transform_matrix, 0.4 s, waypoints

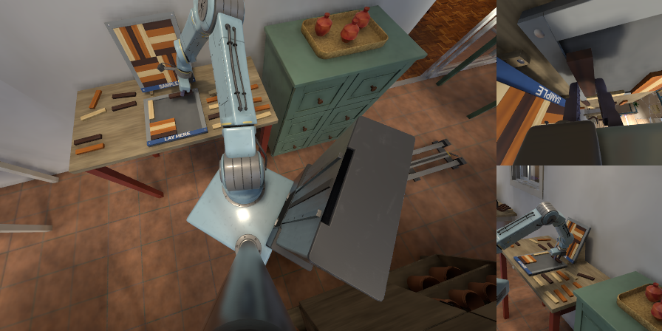R 574 -283 52, 30 30 -90, -70 71 0, 22. Camera -34 135 685, 17 -32 -93, -88 -48 0
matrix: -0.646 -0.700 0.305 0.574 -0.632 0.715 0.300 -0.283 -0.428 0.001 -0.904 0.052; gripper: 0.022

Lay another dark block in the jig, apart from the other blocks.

matrix: -0.648 -0.700 0.302 0.576 -0.633 0.714 0.297 -0.290 -0.424 0.001 -0.906 0.035; gripper: 0.000
